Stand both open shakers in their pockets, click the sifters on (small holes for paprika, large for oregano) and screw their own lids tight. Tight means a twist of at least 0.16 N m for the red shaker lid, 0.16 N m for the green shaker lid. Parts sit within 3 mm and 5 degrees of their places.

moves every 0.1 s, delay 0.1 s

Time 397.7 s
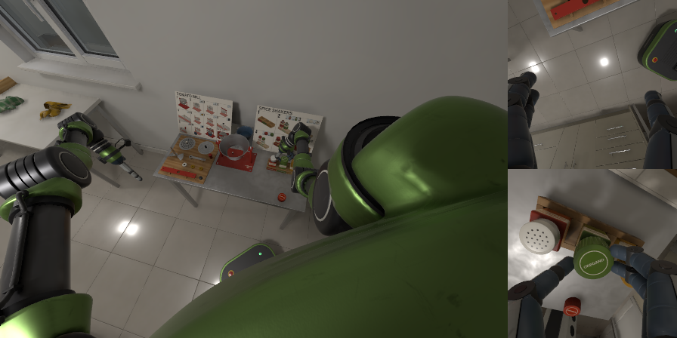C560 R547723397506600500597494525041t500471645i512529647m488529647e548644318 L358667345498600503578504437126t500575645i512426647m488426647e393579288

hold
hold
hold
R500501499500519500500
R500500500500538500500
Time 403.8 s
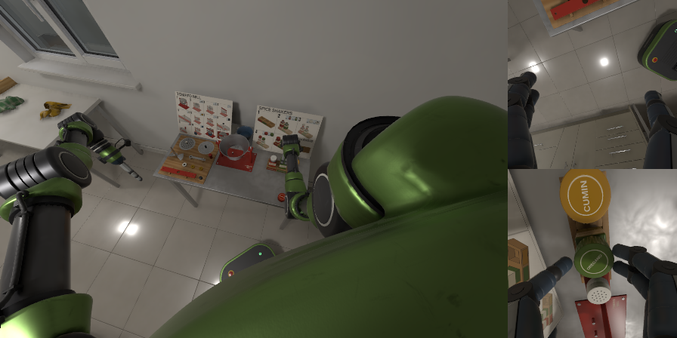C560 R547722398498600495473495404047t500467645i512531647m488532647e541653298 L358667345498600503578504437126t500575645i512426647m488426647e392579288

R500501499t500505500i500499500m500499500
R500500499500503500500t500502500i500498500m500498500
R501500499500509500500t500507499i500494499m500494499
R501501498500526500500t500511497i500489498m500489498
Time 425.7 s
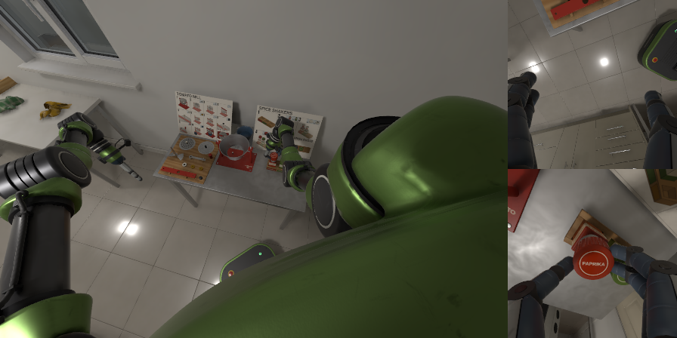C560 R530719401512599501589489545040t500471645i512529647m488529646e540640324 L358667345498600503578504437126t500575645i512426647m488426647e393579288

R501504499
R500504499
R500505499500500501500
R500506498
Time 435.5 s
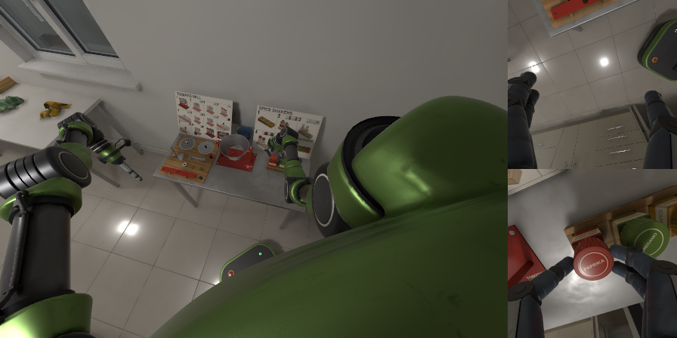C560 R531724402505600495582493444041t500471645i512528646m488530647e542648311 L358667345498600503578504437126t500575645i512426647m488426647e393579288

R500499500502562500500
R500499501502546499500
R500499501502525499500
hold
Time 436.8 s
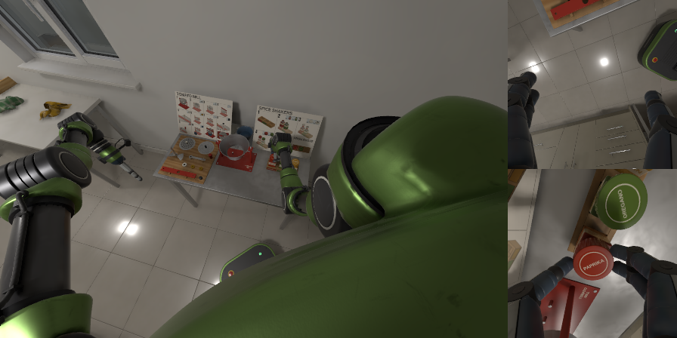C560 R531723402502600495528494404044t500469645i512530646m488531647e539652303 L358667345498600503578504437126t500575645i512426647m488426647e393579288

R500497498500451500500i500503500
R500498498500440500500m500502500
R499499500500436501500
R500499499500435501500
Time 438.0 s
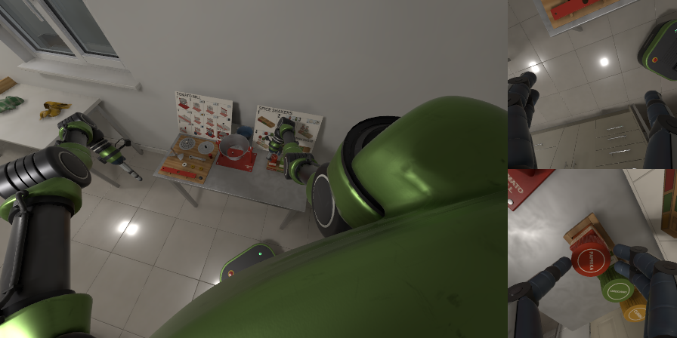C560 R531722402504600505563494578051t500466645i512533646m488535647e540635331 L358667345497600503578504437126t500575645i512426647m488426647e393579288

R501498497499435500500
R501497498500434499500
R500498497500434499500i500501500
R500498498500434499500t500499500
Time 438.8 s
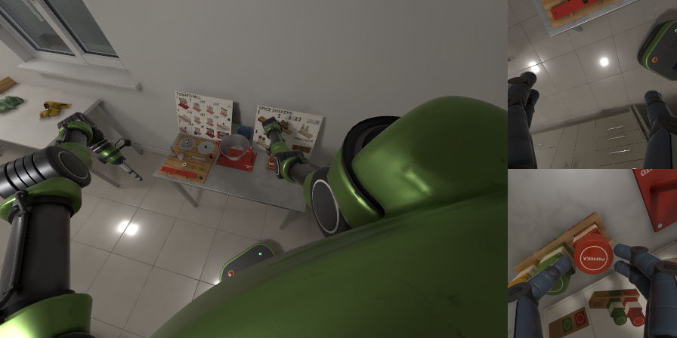C560 R531722402495600503418495557052t500465645i512534646m488535647e532636329 L358667345498600503578504437126t500575645i512426647m488426647e393579288

R500499499501434500500
R500499499501434500500
R500499499501434499500
R500499499501435500500
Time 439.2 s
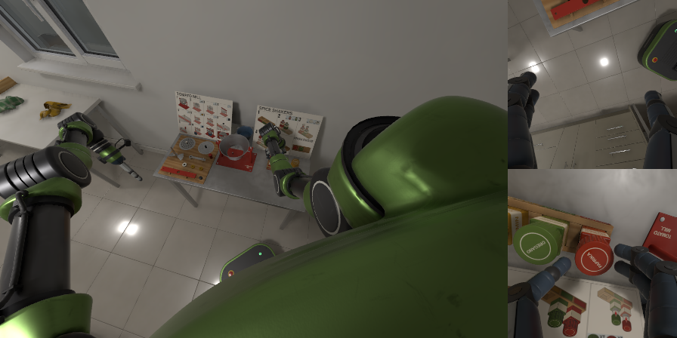C560 R531722402494600498403494479052t500465645i512534646m488535647e532645316 L358667345498600503578504437126t500575645i512426647m488426647e393579288

R500499500501435500500
R499499500501436501500
R499499500502438501500
R500500501502451501500
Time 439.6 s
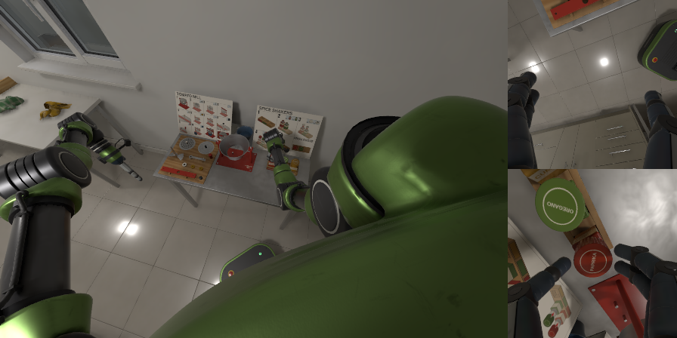C560 R531722402498600493449493414052t500465645i512534646m488535647e535650306 L358667345498600503578504437126t500575645i512426647m488426647e393579288

R501502500502472501500
R500502500
hold
hold
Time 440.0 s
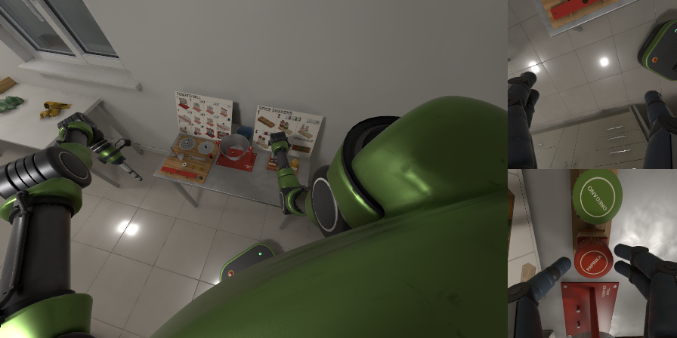C560 R531723402500600494491495401052t500465645i512534646m488535647e537652303 L358667345498600503578504437126t500575645i512426647m488426647e392579288

hold
R501500499t500504500i500496500m500496500
R501501499i500495500m500495500
Rt500504500m500495500
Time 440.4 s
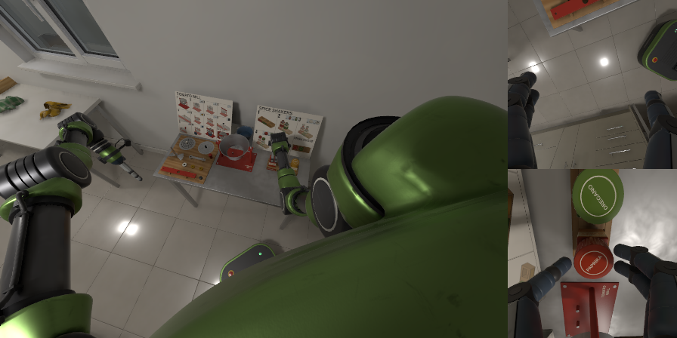C560 R531723402500600495491495401047t500468645i512532646m488532647e537652303 L358667345498600503578504437126t500575645i512426647m488426647e393579288

R500501499t500504500i500495500m500495500
R500500499500503500500t500504500i500495500m500501500
R500500499500510500500t500499500i500500501m500499500
R500500498500527500500t500504499i500497499m500495499
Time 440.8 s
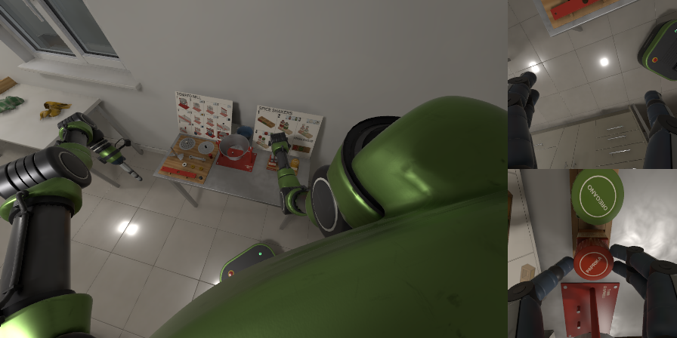C560 R531723403499600495488495401043t500470645i512529647m488532647e537651303 L358667345498600503578504437126t500575645i512426647m488426647e393579288

R501500498500544500500t500509498i500493498m500490498
R501500499500556499500t500513497i500490498m500488498
R501499500500561499500
R501499499501563499500t500513497i500491498m500489498
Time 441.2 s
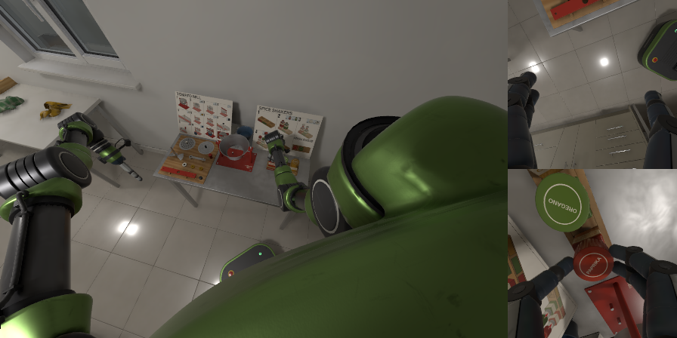C560 R531724402496600495439494421041t500471645i512528646m488530647e535650306 L358667345498600503578504437126t500575645i512426647m488426647e393579288

R501499499501563499500t500512497
R501499499500563499500m500488497
R500499499499563499500
R501499499499563499500
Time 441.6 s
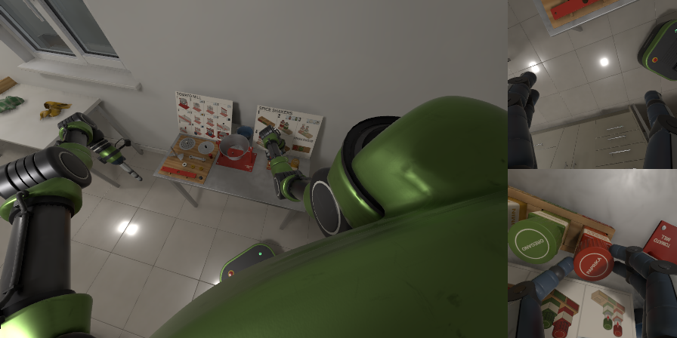C560 R531724402494600500401494488041t500471645i512528646m488530647e532645316 L358667345498600503578504437126t500575645i512426647m488426647e393579288

R501499498499563499500
R501499498499563500500
R500499497499563500500
R500499497499563500500
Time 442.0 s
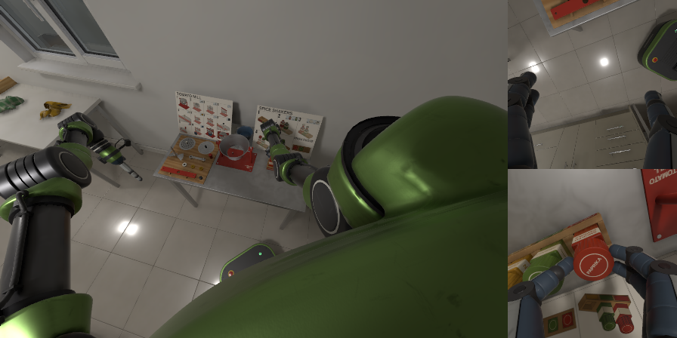C560 R531724402496600504421494561040t500471645i512528646m488530646e531636329 L358667345498600503578504437126t500575645i512426647m488426647e393579288

R500499497499563500500
R501499497499563501500
R501499497500563501500
R501499497500564501500
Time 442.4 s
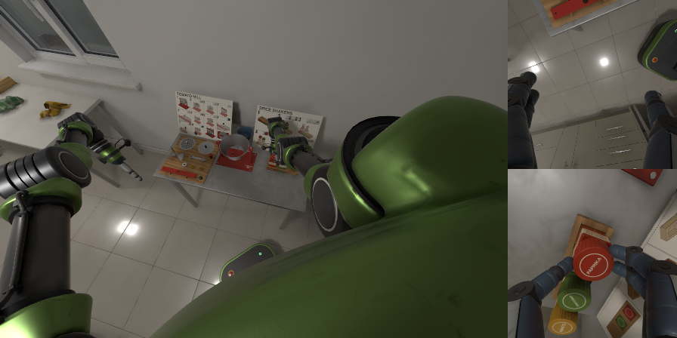C560 R531724402501600506488495599041t500471645i512528646m488530646e534626340 L358667345498600503578504437126t500575645i512426647m488426647e393579288

R500500497500564501500
R500499498501563501500
R500500498501563501500
R500500499501563502500
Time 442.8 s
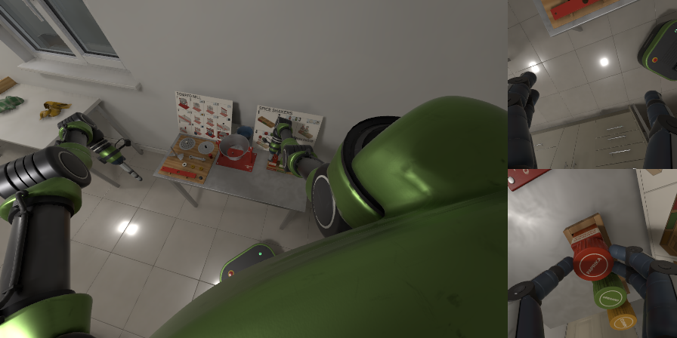C560 R531724402505600504562494579041t500471645i512528646m488530646e539631335 L358667345498600503578503437126t500575645i512426647m488426647e393579288

R499499499501561502500
R499499498501544501500
hold
hold
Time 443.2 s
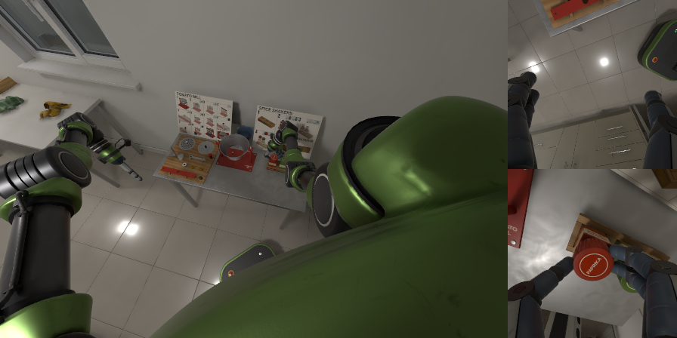C560 R530724402506600500597494525041t500471645i512528646m488530646e542640324 L358667345498600503578504437126t500575645i512426647m488426647e393579288

hold
hold
R500499499501510500500
R500499499501519500500
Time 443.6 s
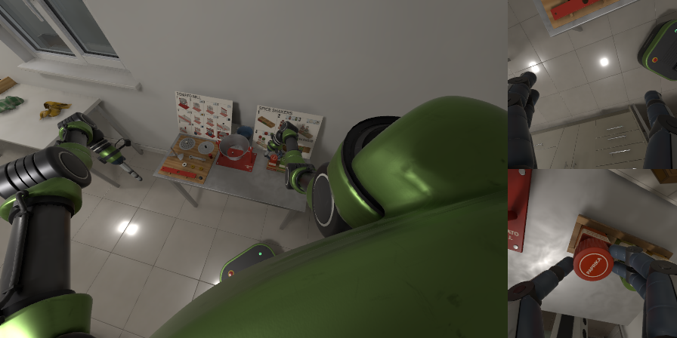C560 R530724402506600501597494522041t500471645i512528646m488530646e542642322 L358667345498600503578503437126t500575645i512426647m488426647e393579288

R501499499500526500500
R501499499500527500500
R500499499500527500500
R500499499501527500500
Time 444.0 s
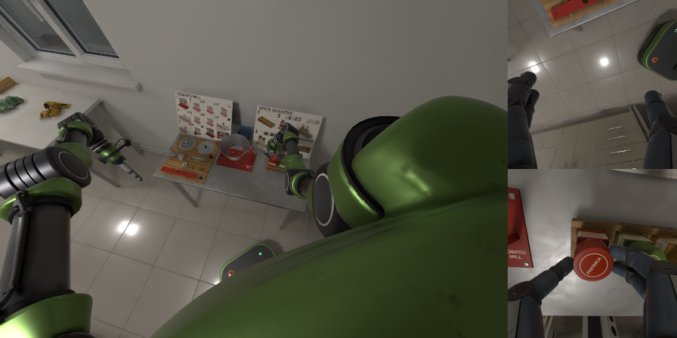C560 R530724402506600499599494491041t500471645i512528646m488530646e542644318 L358667345498600503578504437126t500575645i512426647m488426647e393579288

R500499499501527500500
R500499499501527500500
R500499499500527500500
R500499499500527500500
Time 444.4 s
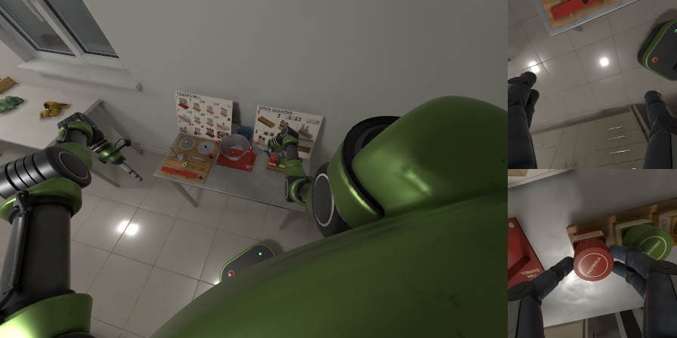C560 R530724402505600498591495458041t500471645i512528646m488530646e542647312 L358667345498600503578504437126t500575645i512426647m488426647e393579288

R500499499500527500500
R500499499501526499500
R500499499501521499500
R500499499501516500500
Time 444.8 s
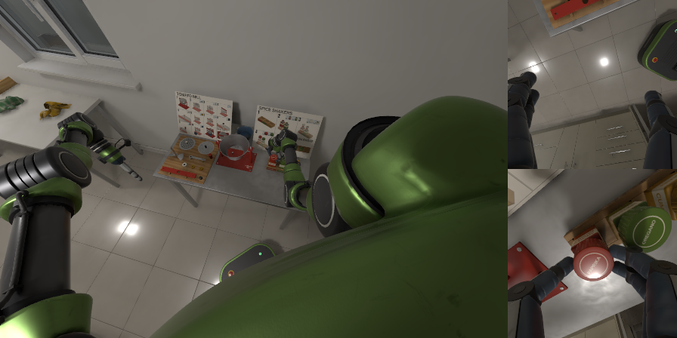C560 R530724402504600496573494432040t500471645i512528646m488530646e541649308 L358667345498600503578504437126t500575645i512426647m488426647e393579288

R500499499500494500500
hold
hold
hold
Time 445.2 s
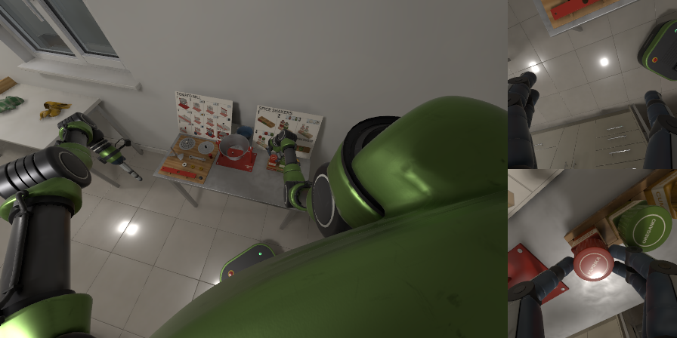C560 R530725402504600496575495434040t500471645i512528646m488530646e541650307 L358667345498600503578504437126t500575645i512426647m488426647e393579288

hold
R500497498t500506499i500495499m500494499
Rt500501500i500499500m500499500
R500496498t500499500i500502500m500502500
R501494498t500498500i500503500m500503500
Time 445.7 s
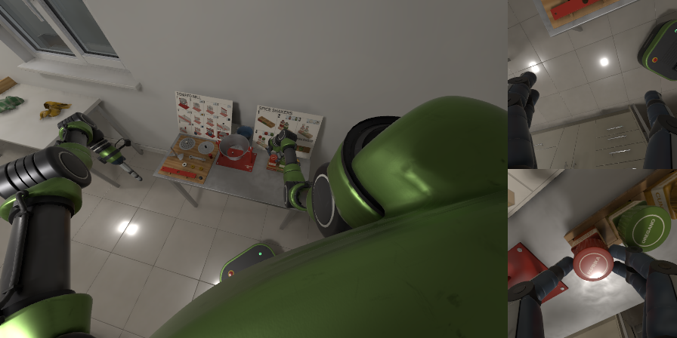C560 R530724402504600496574495433042t500470645i512528646m488530647e541650307 L358667345498600503578504437126t500575645i512426647m488426647e393579288

R503486496t500497500i500504500m500504500
R506477492t500492500i500509500m500508500
R512469484t500488500i500512500m500510500
R517467477
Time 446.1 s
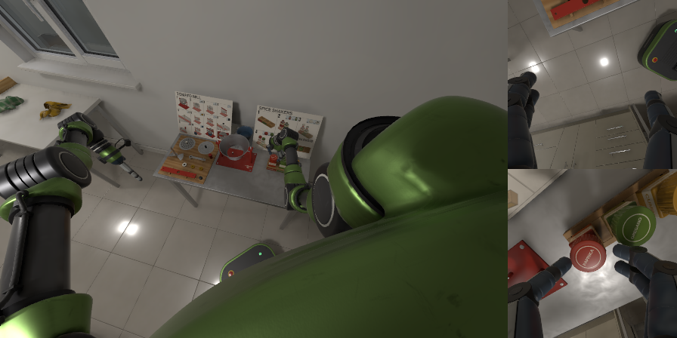C560 R532717400504600497574495433058t500462645i512537647m488538647e541651303 L358667345498600503578503437126t500575645i512426647m488426647e393579288

R519471476i500506500
R516478480
R510487487
hold
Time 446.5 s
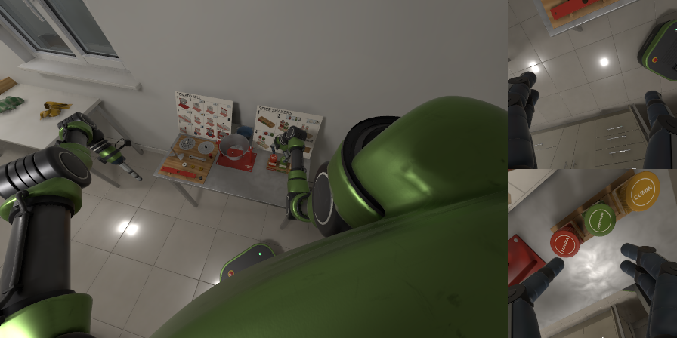C560 R538709394504600497574495433069t500456645i512542647m488542647e542653297 L358667345498600503578504437126t500575645i512426647m488426647e392579288

hold
hold
hold
hold
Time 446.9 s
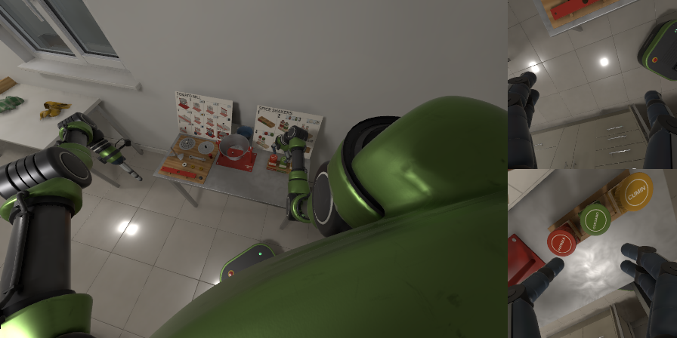C560 R538708393504600496574495433069t500456645i512542647m488542647e543654296 L358667345498600502578503437126t500575645i512426647m488426647e393579288

hold
hold
hold
hold
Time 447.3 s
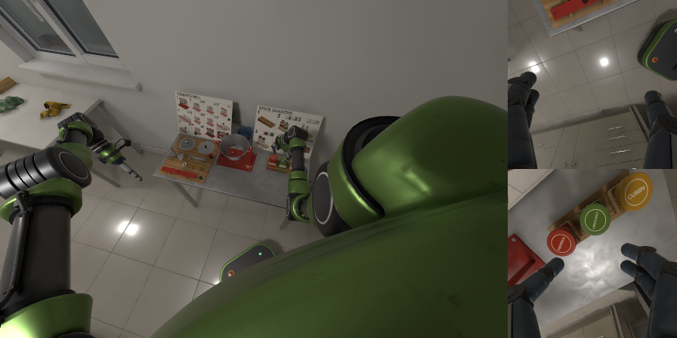C560 R538708393504600496574494433069t500456645i512542647m488542647e543654296 L358667345498600503578504437126t500575645i512426647m488426647e392579288

hold
hold
hold
hold
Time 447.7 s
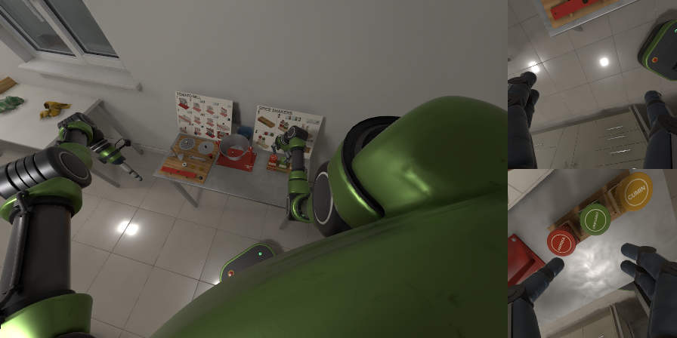C560 R538708393504600496574494433069t500456645i512542647m488542647e543654296 L358667345498600503578504437126t500575645i512426647m488426647e393579288

done
